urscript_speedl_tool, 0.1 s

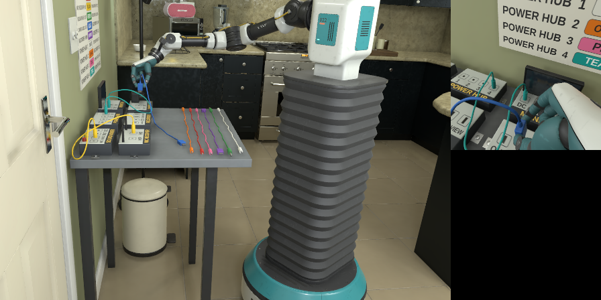R -342 354 1726, 7 86 -50, -97 -5 -22, 7, tips 15 33 124, 15 64 125, 7 45 62, -11 43 55, -22 42 51. Base. Camera 1338, 2 34 94, 100 -6 0

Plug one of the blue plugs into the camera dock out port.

speedl(in_tool([-0.016, 0.029, 0.055, -0.03, 0.33, 0.04]), a=5)
rq_move(255)
set_thumb([0.000, 0.000, 0.000])
set_index([0.000, 0.000, 0.000])
set_middle([0.000, 0.000, 0.000])
set_ring([0.000, 0.000, 0.000])
set_little([0.000, 0.000, 0.000])
set_base([0.000, 0.000, 0.00])
